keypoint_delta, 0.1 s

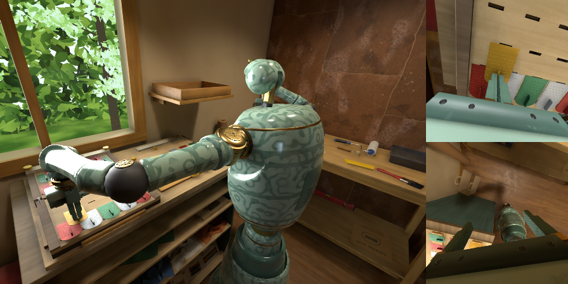R 344 326 1224, -1 100 0, 97 1 -24, 110. L -421 498 481, 3 100 -3, 69 0 73, 3. Base. Camera 567, 2 40 92, 100 -6 0

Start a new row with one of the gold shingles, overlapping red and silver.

R500500500 L500499500496500497503500504 B500500500
